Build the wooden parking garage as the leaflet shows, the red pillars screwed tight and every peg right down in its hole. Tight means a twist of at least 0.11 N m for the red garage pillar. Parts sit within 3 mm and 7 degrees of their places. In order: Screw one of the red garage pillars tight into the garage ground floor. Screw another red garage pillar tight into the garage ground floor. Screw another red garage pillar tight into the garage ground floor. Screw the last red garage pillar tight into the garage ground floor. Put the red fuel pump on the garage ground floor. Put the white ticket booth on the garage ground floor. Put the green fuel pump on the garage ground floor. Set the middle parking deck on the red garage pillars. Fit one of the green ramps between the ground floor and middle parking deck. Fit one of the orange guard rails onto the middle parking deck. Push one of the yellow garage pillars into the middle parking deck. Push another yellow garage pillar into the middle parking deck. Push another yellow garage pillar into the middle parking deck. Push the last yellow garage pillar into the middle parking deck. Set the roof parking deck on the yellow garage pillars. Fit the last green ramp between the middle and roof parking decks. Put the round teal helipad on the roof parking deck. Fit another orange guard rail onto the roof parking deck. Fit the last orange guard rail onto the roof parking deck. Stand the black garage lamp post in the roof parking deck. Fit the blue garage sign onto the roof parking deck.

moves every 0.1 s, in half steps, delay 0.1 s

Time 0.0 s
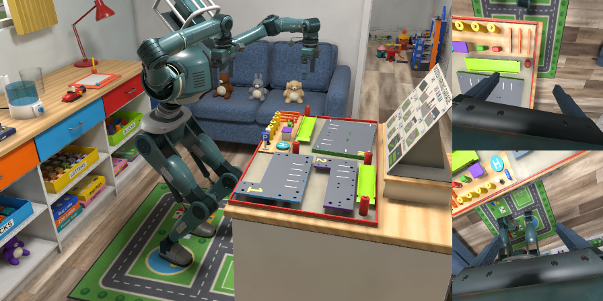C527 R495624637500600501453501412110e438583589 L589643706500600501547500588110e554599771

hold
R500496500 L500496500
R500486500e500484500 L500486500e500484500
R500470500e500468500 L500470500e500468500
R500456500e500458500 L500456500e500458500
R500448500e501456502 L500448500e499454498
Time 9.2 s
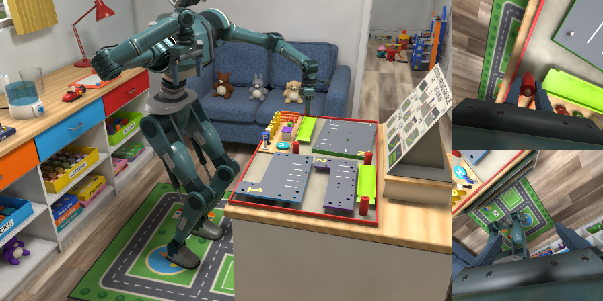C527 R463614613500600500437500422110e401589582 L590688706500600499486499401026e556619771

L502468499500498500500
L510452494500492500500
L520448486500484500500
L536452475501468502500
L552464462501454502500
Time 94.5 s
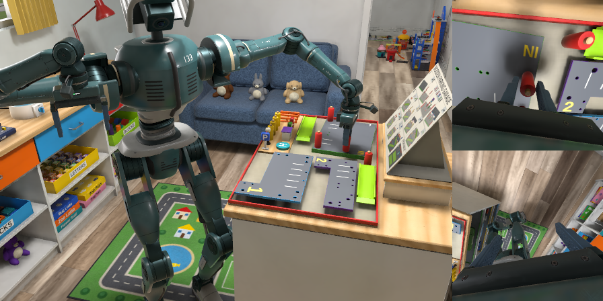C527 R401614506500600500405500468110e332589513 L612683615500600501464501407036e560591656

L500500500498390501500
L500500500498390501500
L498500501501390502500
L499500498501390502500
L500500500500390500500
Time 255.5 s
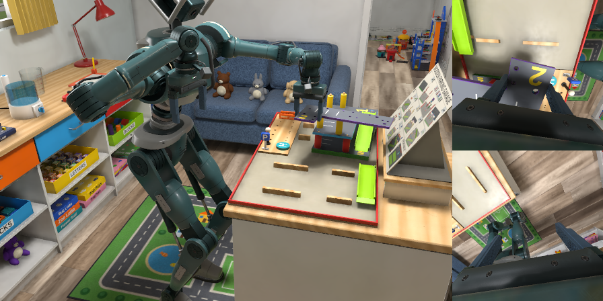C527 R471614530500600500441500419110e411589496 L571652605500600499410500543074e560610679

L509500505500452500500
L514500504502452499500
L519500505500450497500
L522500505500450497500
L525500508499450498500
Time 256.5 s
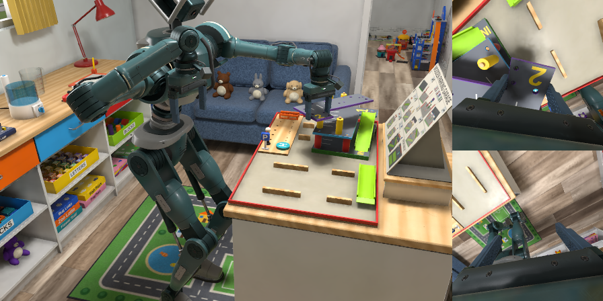C527 R471614530500600500441500419110e411589496 L581653610500600499412500453074e559612680

L544500521502450499500
L544498521500450497500
L545498522502452499500
L542500522502454499500
L534500519502464499500
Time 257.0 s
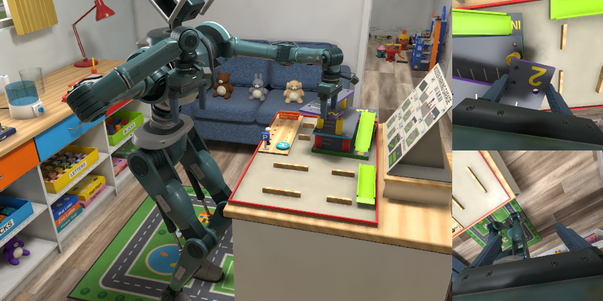C527 R471614531500600500441500419110e411589496 L594653616501600500446500416074e559611681

L524500514502474499500
L512498505
L503498500501496502500
hold
hold
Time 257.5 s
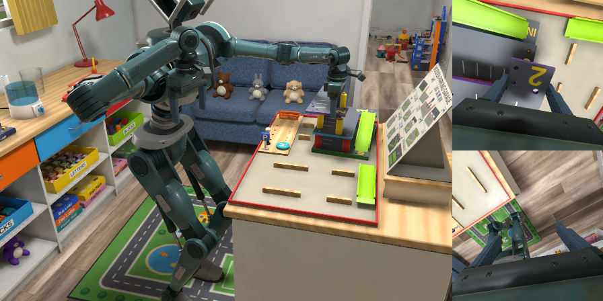C527 R471614530500600500441500419110e411589496 L598653618501600500461500408074e559611681

hold
hold
hold
L498500501
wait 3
L512498505
L525498511
L537498513500498500500
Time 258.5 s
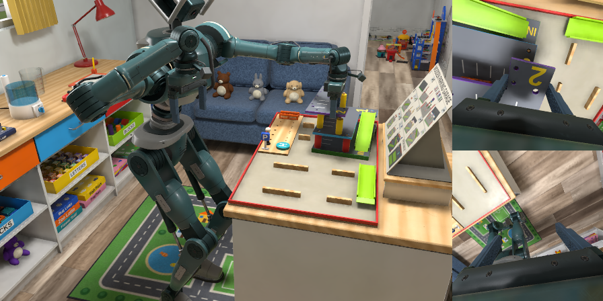C527 R471614530500600500441500419110e411589496 L599653618500600500461500408074e559611681

L541502515502496499500
L533506511
L518512506
L507508502
hold
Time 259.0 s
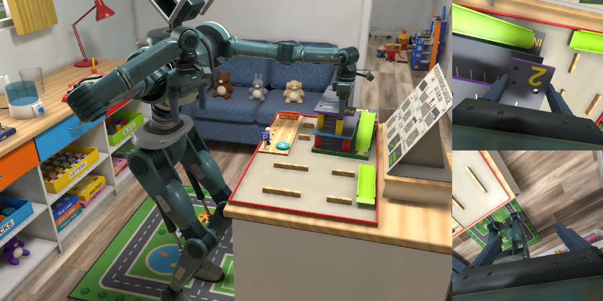C527 R471614530500600500441500419110e411589496 L607655621501600500462500407074e560610679

hold
L500500500
L500506500
L500512500501500502500
L500514500
L498516501
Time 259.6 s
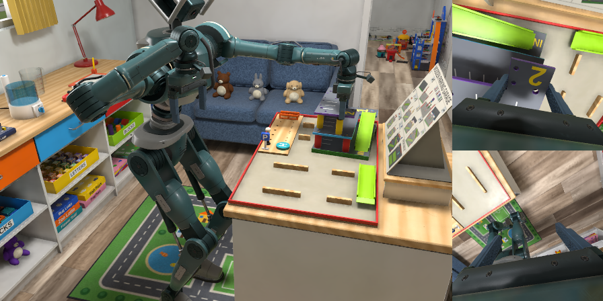C527 R471614530500600500441500419110e411589496 L607657621501600500462500407074e560610679

L498516501
L498516501
L500512500
L500508500
L500506500500498500500
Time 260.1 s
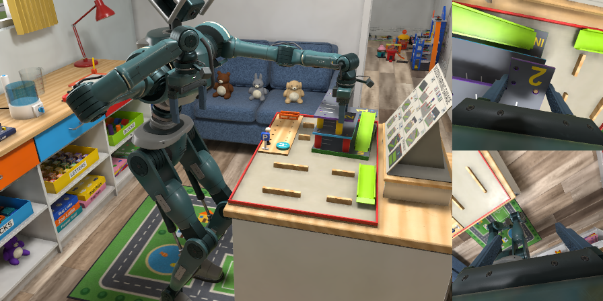C527 R470614530500600500441500419110e411589496 L607660621500600501462501408074e559612678

hold
L501506502
hold
hold
L500502500500500500510
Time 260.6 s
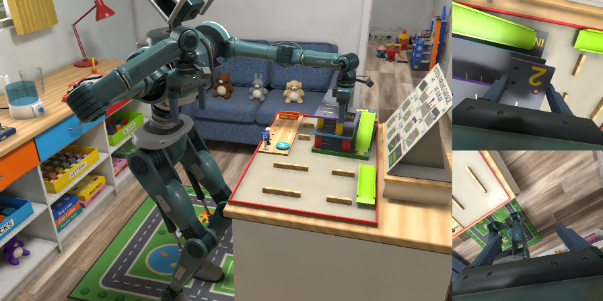C527 R470614530500600500441500419110e411589496 L607660621501600501462501407074e559612678

L501500502
L501486502
L501466504
L501452520500506503500
L503452544502514506484
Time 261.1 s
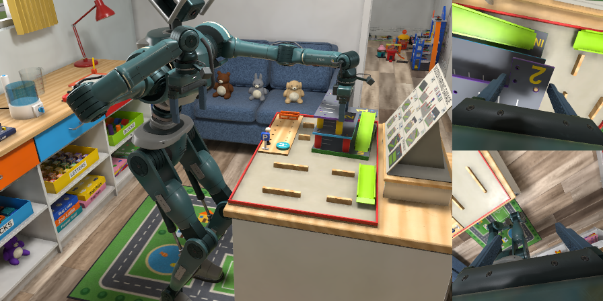C527 R471614530500600500441500419110e411589496 L607657622501600501462501407084e560610678

L507466577505524509500
L511484603506532513500
L514496619508536516500
L513500625510538515500
L514500626513540513500
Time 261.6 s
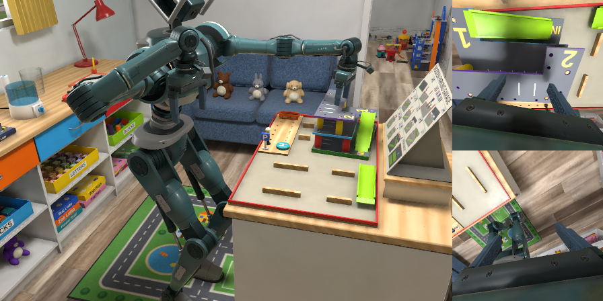C527 R471614531500600500441500419110e411589496 L609650643492599506442500419084e559606689

L516500628513540513500
L514500626513538513500
L515500623515538511500
L514498613515536508500
L514498598512530505500
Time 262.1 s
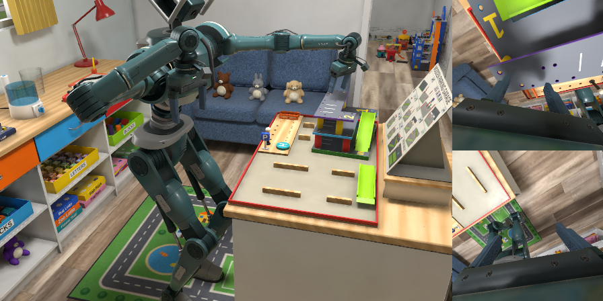C527 R471614530500600500441500419110e411589496 L613650677485596522417500444068e556602700

L510498575508522504500
L507500549505514503500
L502500522504508502500
L502500506
hold
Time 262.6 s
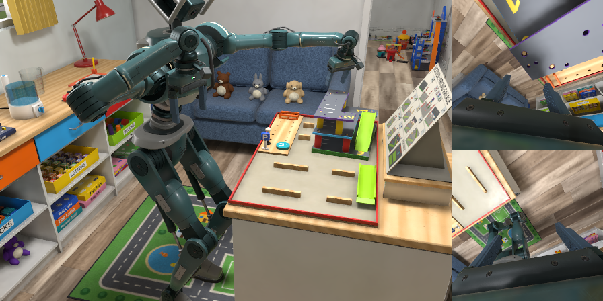C527 R471614531500600500441500419110e411589496 L615649694486594531408499460068e554601705

hold
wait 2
B500499496
B502494484
L499500498 B503488467
B504482450
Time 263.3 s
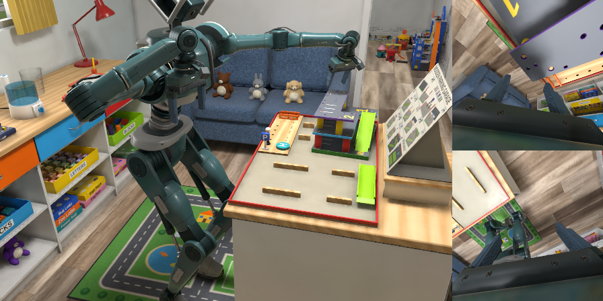C527 R469613530500600500440500420110e408589495 L617649690486594531408500461068e555601703

B505477438
B506475433
B506475433
B505478438
B504481447
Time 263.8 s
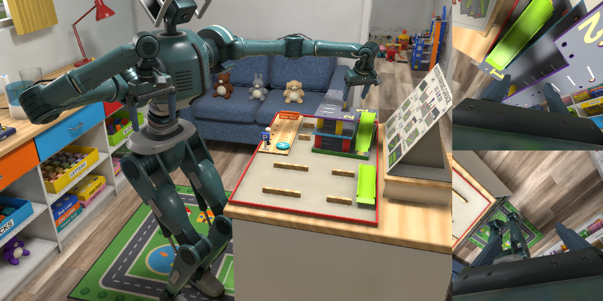C527 R444614515500600500424500435110e378589496 L623649640494594534402500483068e566601666

B503486461
B502492478
B501497489
B503496485
B507491469
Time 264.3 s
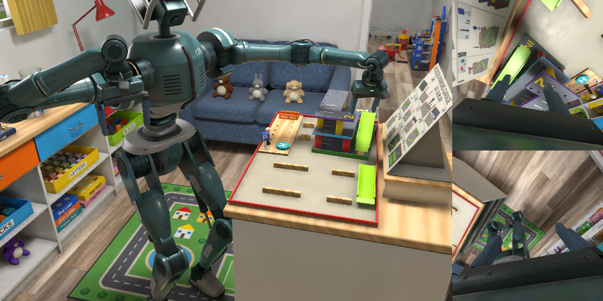C527 R429614510500600500416500445110e360589499 L622649611498594535400500495068e569601644

B511485451
B513481439
B514479433
B514479432
B513480436
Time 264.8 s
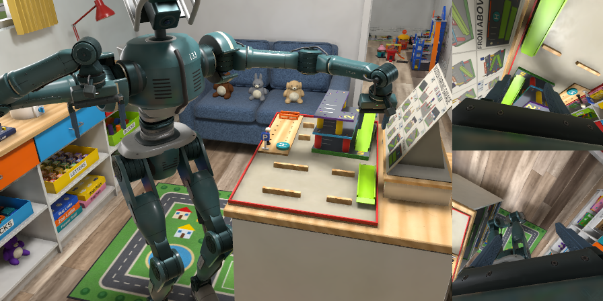C527 R410614505500600500408500461110e340589506 L618649570504594534401500513068e571601612

B511483446
B508488461
B505493477
hold
hold
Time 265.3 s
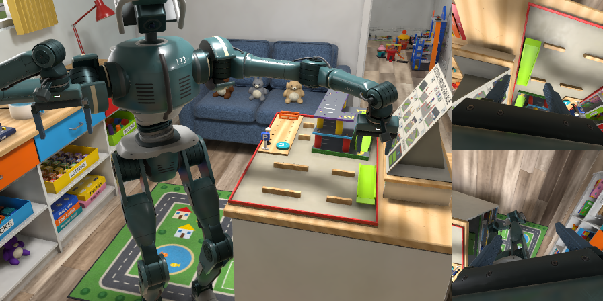C527 R390614503500600500403500478110e322589517 L606649531510594533405500530068e568601580

hold
hold
hold
L499518498
L499538498
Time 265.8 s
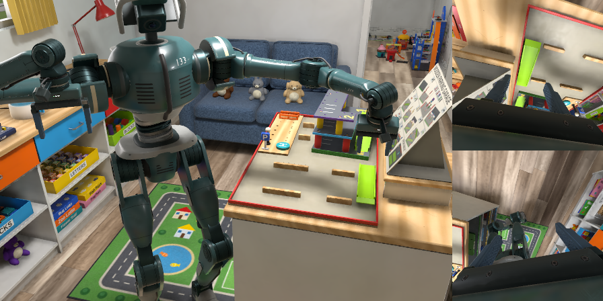C527 R390614503500600500403500478110e322589517 L606649531510594533405500530068e568601580

L499566498
L499584496
L499592496500502500500
L499588496
L497570497
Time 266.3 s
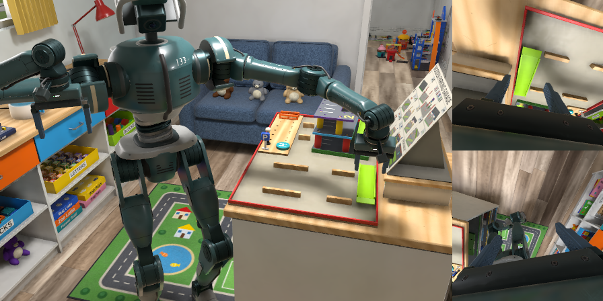C527 R390614503500600500403500478110e322589516 L606669530510594533405499531068e566610578

L499546498
L500522500
hold
hold
hold
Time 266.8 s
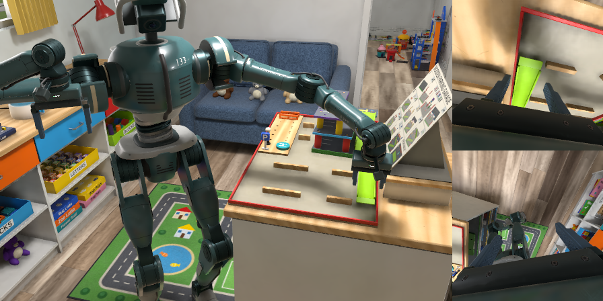C527 R390614503500600500403500478110e322589516 L606678530510594533405500531068e565612577

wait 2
L501512504499500498500
L502524509
L502538509
L501546507
L500542503
